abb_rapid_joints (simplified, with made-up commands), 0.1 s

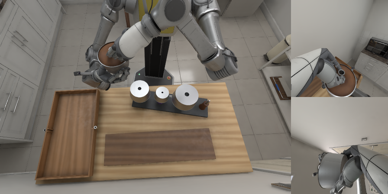R joints 27 32 -21 105 -17 43 -147, 538 -129 506, -44 45 77, 71 71 -1, 99, tips 9 -6 134, 25 111 135, 7 108 135, -11 106 131. L joints 82 29 -30 115 74 -83 88, 542 -123 567, -26 -64 -72, -93 38 0, 12, tips 15 -30 134, 17 -68 136, 7 -49 67, -12 -46 60. Torso joints 811. Base. Camera 852 42 937, -38 -7 -92, -14 99 -1
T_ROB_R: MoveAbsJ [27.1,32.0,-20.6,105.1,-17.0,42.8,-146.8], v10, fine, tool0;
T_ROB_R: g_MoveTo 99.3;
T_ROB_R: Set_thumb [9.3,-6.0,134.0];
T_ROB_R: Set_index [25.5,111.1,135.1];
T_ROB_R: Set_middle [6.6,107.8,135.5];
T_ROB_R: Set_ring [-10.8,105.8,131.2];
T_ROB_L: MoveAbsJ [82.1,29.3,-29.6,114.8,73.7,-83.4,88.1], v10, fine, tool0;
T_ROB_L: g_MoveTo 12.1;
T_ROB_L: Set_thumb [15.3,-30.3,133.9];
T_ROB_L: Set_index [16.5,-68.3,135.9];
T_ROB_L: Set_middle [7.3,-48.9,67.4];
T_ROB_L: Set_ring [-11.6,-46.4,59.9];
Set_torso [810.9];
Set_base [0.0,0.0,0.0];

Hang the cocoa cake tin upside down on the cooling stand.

T_ROB_R: MoveAbsJ [26.8,31.5,-21.5,104.9,-17.1,42.5,-147.5], v40, fine, tool0;
T_ROB_R: g_MoveTo 84.4;
T_ROB_R: Set_thumb [6.3,27.9,136.0];
T_ROB_R: Set_index [23.6,88.8,139.1];
T_ROB_R: Set_middle [6.5,93.8,135.5];
T_ROB_R: Set_ring [-10.9,105.6,131.2];
T_ROB_L: MoveAbsJ [82.3,31.5,-27.4,114.3,76.7,-84.2,86.4], v100, fine, tool0;
T_ROB_L: g_MoveTo 12.8;
T_ROB_L: Set_thumb [15.4,-30.2,133.8];
T_ROB_L: Set_index [16.5,-68.9,135.4];
T_ROB_L: Set_middle [7.3,-48.7,68.2];
T_ROB_L: Set_ring [-11.6,-46.4,59.8];
